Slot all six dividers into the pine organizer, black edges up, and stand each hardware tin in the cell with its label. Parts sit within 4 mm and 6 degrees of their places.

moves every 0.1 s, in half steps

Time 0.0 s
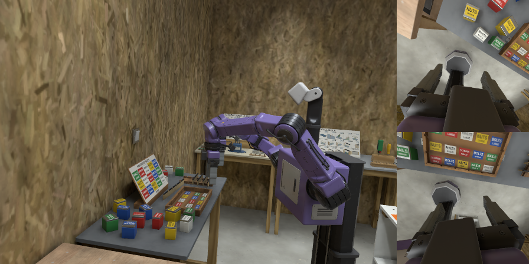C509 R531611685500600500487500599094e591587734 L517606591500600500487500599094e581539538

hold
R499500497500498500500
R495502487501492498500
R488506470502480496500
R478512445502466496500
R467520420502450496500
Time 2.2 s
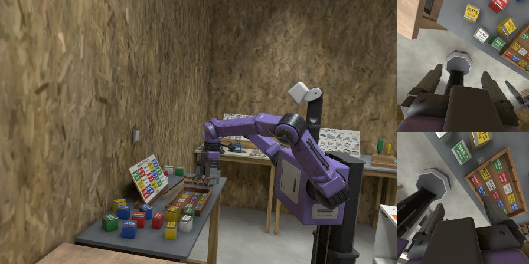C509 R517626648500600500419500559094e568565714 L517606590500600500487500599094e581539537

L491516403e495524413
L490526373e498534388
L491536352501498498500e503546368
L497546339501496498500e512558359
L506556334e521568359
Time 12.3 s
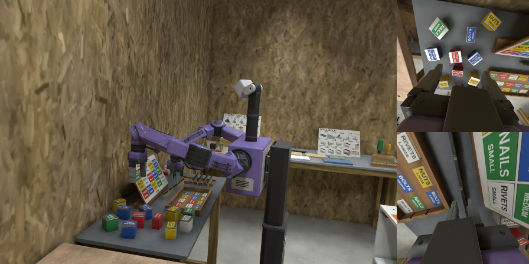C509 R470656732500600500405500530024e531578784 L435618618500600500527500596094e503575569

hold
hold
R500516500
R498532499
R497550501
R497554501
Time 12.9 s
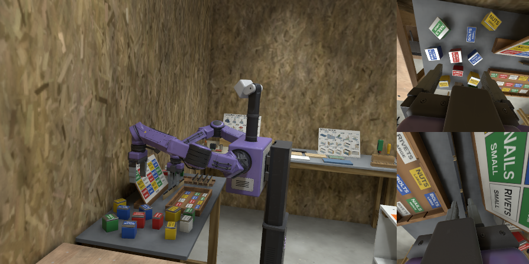C509 R470660731500600500405500530024e530580784 L435618618500600500527500596094e503575569

R497546501e490528497
R500532500
R500516500
R500508500500500500475
hold
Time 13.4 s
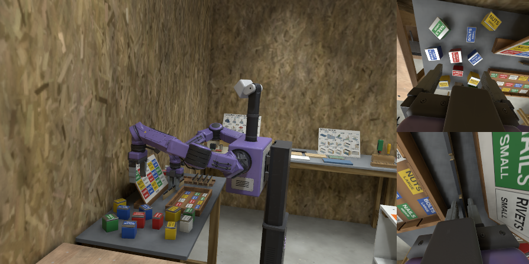C509 R470667732500600500405500530013e529583784 L435618618500600500527500596094e503575569

hold
hold
R501498498
R501478498
R505456494
R515434474500498500500
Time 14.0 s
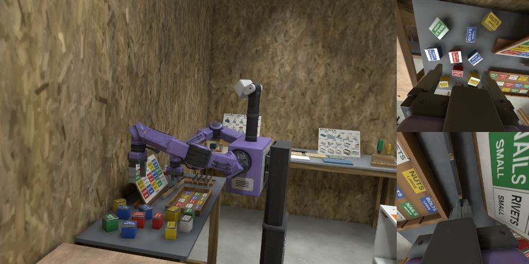C509 R470663731500600500405500530004e530582783 L435618618500600500527500596094e503575569

R530424446500496500500e504454487
R549436412502494501500e494456471
R562454388503492499500e484458455
R571476370503492499500e475466441
R574490365501490498500e467474429
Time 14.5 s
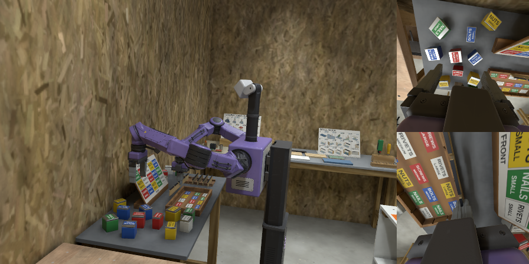C509 R480653712500600501403499526004e528573777 L435618618500600500527500596094e503575569

R574500369501490498500e467480425
R569506380e469486425
R554512406500494500500
R538514434500496500500
R521512461
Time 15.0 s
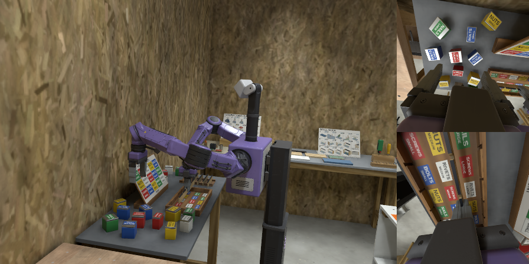C509 R491655692500600502402500522004e523570764 L435618618500600500527500596094e502575569

R511508481
R503504493
hold
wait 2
R500502500
R501506503
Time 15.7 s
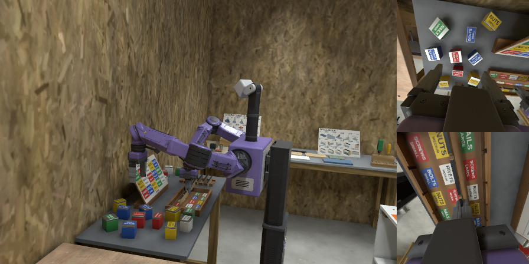C509 R492656691500600502402500521004e522571762 L435618618500600500527500596094e503575569

R501512503
R501514503
R500514500
R499512497
R498508495
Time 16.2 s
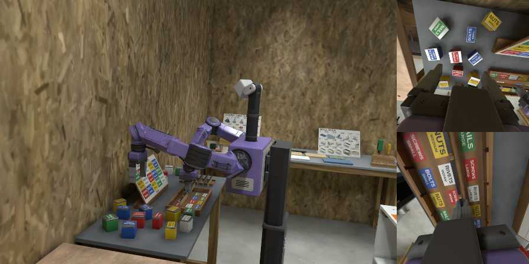C509 R492658691500600502402500521004e521572762 L435618618500600500527500596094e503575569

R500508496
R499508497497500501500
R500512500
R502514501
R502516501497500501500
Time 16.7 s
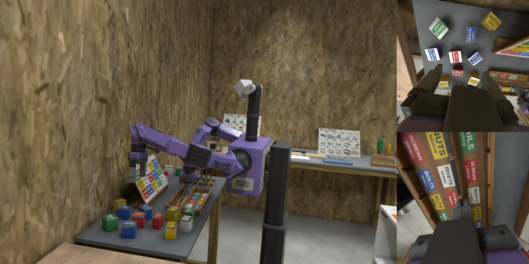C509 R491660690500600501402500521004e521573762 L435618618500600500527500596094e503575569

R502514501e497518507
R499514502e497518507
R499514502e496514503
R499516502
R500516500
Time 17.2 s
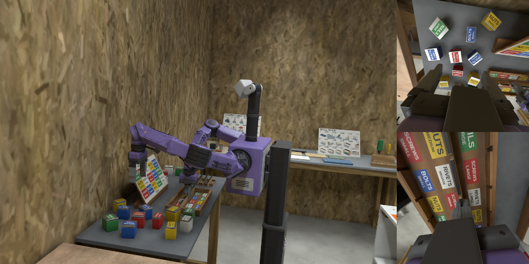C509 R491663691500600500402500521004e520576763 L435618618500600500527500596094e503575569

R501516498
R500512500
R500508500
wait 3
R500500500
hold
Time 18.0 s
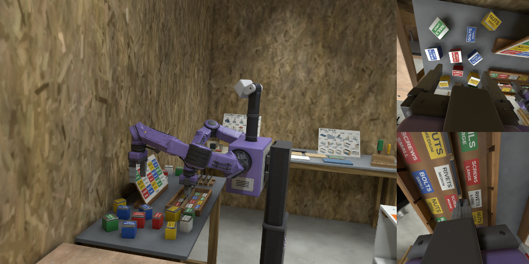C509 R491665690500600500402500521004e520576762 L435618618500600500527500596094e503575569

hold
hold
R500500500500500500516
hold
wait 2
R500494500
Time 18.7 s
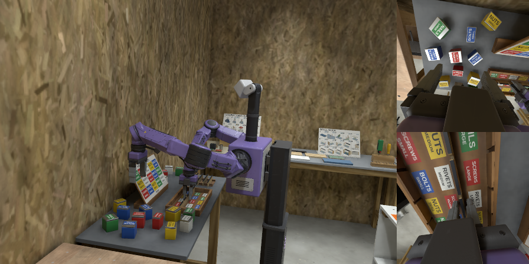C509 R491665690500600500402500521020e520576762 L435618618500600500527500596094e503575569

R502474501
R499452506
R494436517
R485434537500500500504e523472535
R471444575e531484559
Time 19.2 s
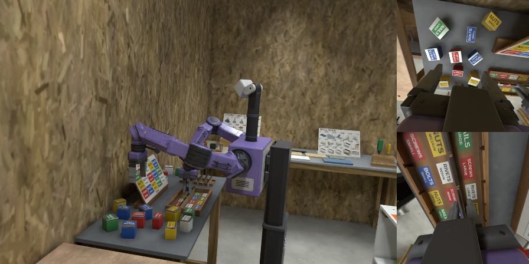C509 R490655693499600500402499521024e522571764 L435618618500600500527500596094e503575569

R457460608e537500580
R444478635e544510590
R440490649e546518589
R437496654e545524582
R438500657e545526573
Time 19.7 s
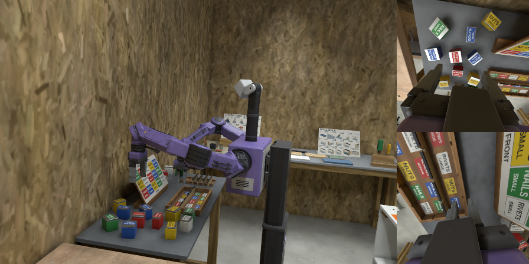C509 R479651720500600499402500521024e530573781 L435618618500600500527500596094e503575569

R437500659e540528561
R434502657e537528553
R427500653503500504500e529526541
R419502650503500508500e519528529
R407500644504500515500e508532520
